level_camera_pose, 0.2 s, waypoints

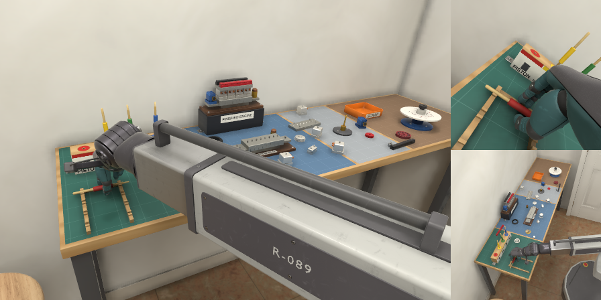R -273 455 625, -15 98 12, -43 -17 89, 20, tips 15 30 122, 23 65 123, 7 65 123, -8 32 78, -18 32 70. Base. Camera 475, 2 48 88, 100 -4 0
R432614406485598512457483589020t500500500i500500500m500500500r500500500l500500500 B500500500

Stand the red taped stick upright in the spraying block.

Rr500499499
